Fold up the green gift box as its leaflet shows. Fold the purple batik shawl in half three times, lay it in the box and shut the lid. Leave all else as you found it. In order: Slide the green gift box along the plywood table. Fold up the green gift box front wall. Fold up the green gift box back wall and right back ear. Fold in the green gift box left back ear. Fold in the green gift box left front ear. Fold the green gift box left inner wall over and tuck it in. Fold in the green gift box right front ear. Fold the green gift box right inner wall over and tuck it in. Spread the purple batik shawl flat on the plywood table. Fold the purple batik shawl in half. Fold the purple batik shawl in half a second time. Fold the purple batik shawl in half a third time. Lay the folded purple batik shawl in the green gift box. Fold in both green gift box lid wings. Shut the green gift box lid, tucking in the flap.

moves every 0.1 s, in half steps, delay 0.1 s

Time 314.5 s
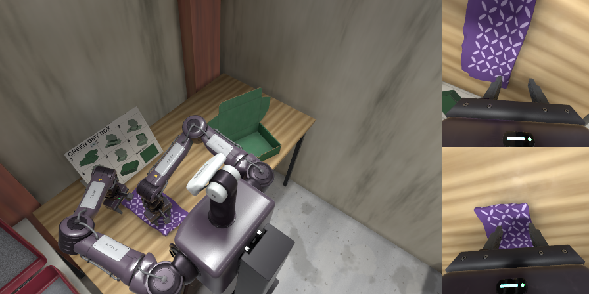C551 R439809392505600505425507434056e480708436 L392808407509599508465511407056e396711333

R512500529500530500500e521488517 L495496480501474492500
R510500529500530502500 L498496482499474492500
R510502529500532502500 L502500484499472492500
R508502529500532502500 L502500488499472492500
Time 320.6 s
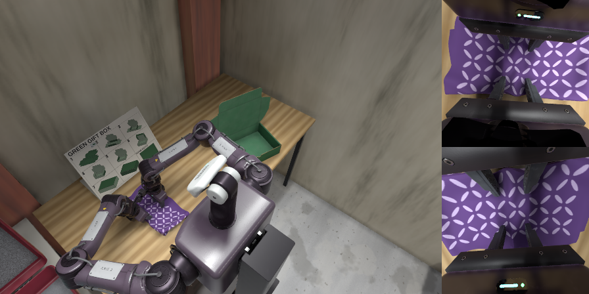C551 R427827422500600500422500563042e489725446 L415826406523593530579500438041e392736316

R502508500500500500497 L502508498498500500497
hold
R502510500500500500497 L502510500500500498497
hold
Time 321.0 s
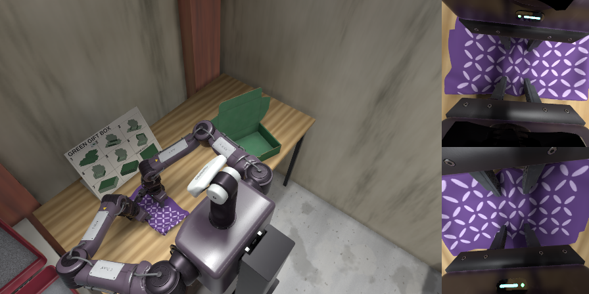C551 R428827422500600500422500563037e489725446 L415826406523593529578500438037e392736317

R502508500500500500497 L504510497500500500497
hold
R504508499500500500497 L504510497498500500497
hold
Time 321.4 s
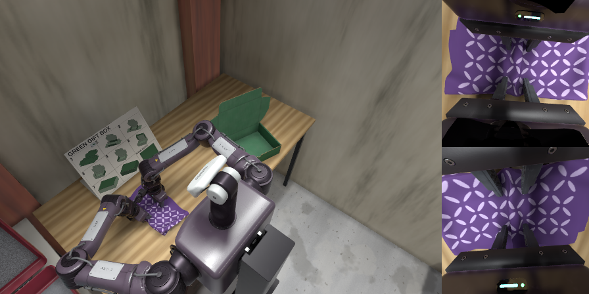C551 R427827422500600500422500563032e489725446 L415826406524592530578500438033e392736316

R502508500500500500497 L502510498498500500497
hold
R502508500500500500497 L504508497500500500497
hold
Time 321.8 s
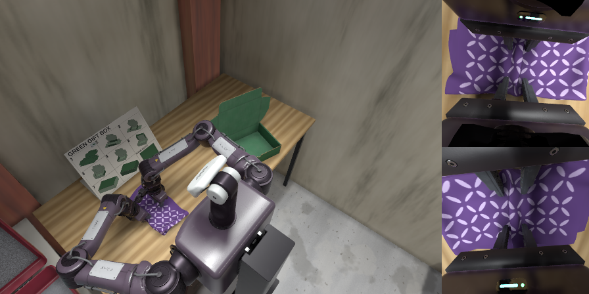C551 R428827421500600500422500563028e489725446 L415826406523593529578500438029e392736317

R502508500500498500497 L504510497500500500497
hold
R502508500500500500497 L504510497498500498497
hold
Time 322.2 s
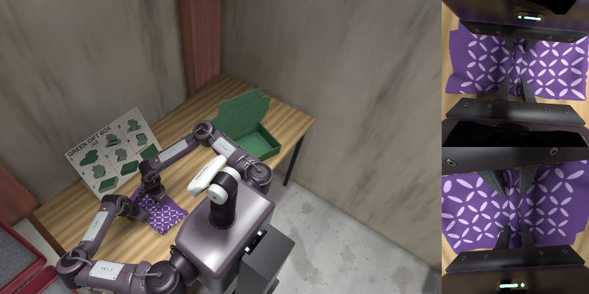C551 R428827421500600500422500562023e489725446 L415826406523593530578501438024e392736316

R502508500500500500497 L502510498500500500497
hold
R502508500500500500497 L503510495498500500497
hold
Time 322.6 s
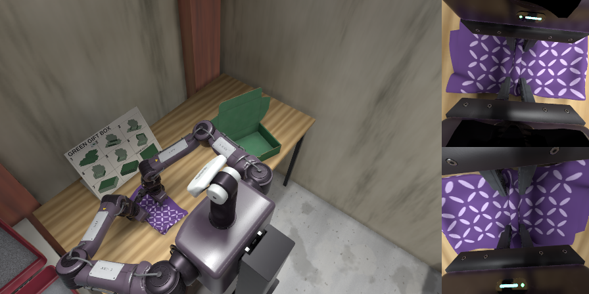C551 R428827421500600500422500562018e489725446 L415826406524592530578500438021e392736316

R504508499500500500497 L504510497498500500497
hold
R502508500500500500497 L504510497500500500497
hold
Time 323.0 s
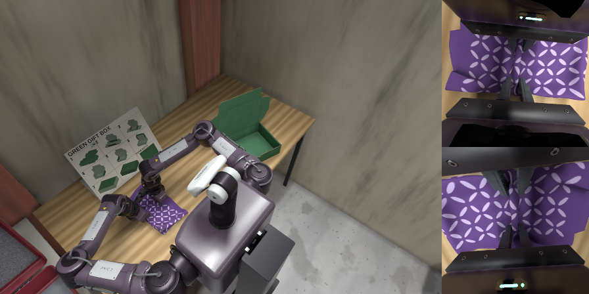C551 R428827421500600500422500562014e489725446 L415826406523593530578500438017e392736317

hold
L503510495498500498497
hold
hold
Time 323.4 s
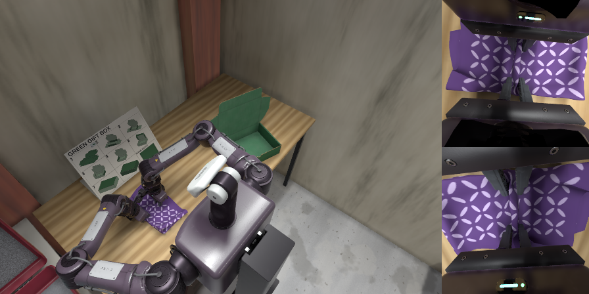C551 R428827421500600500422500562013e489725446 L415826406524592530578500438015e392736316

hold
hold
L504512497
hold
L503510495
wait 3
L504512497
hold
hold
R502508500500500500493 L504510497498500500493
R502508500500500500493 L503510495498500500493
R502508500500500500493 L503510495500500500493
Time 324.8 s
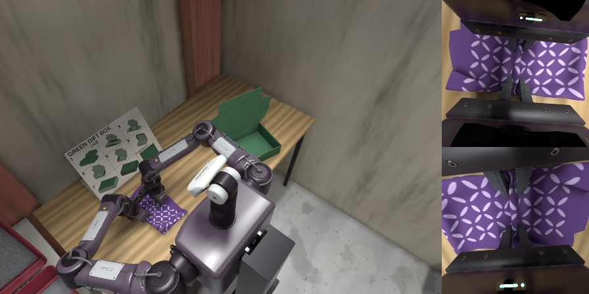C551 R428827421500600500422500562013e489725446 L415826407523593530578500438015e392736317

hold
L504510497498500500494
R504508499500500500495 L502510498498500500495
R504506499500500500495 L501510496498500500495
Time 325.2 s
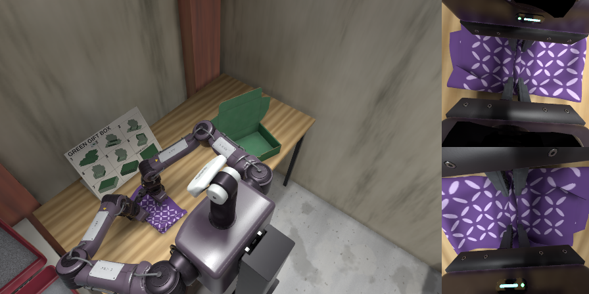C551 R427827421500600500422500562011e489725446 L415826407523593530578500438007e392737316

R502506500500500500495
hold
hold
R504508499
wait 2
R504496499 L502500498500502498500
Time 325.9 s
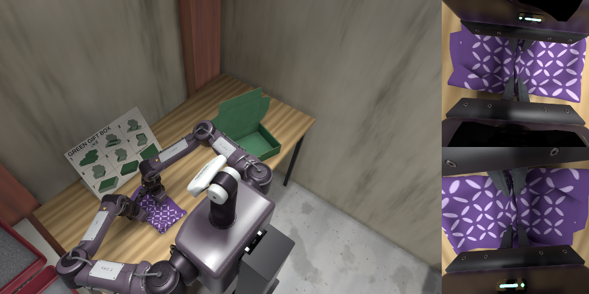C551 R427827421499600500422499562010e489725446 L415826407523593530578500438007e392736316

R502484502500502498500 L502488498502502498500
R500472502 L502474498
R502464500502500500500 L500464498502500502500
R504462497502500502500 L502462500
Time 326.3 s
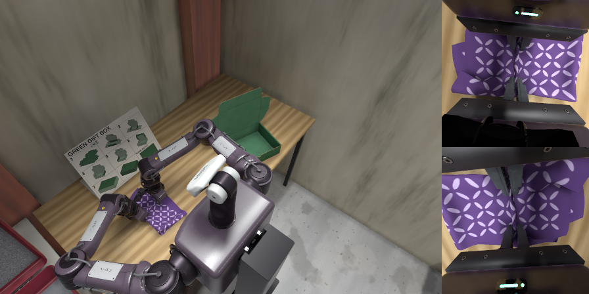C551 R427823422500600500422500563009e489723446 L415823406525592530578500437004e391735315

R500462500 L500462500500500502500
R500464500502500502500 L500462500500500502500
R500462500 L500462500502500502490
R502462500502500502500e504462499 L502462498
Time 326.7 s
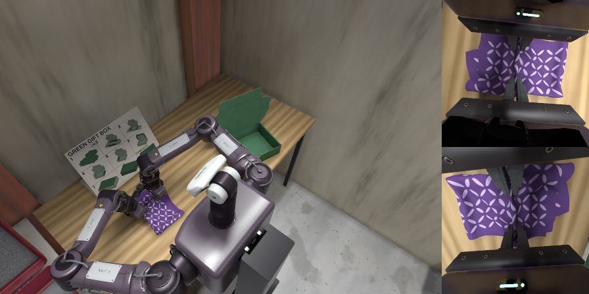C551 R427814422498600502422498563008e491717448 L415813407523592531578502437004e390731313

R502462500e501454496 L500462500502500502500
R502462500502500502500e504464497 L500462500
R502464500e506474499 L500464500500502502500
R502472500e504478497 L502470500
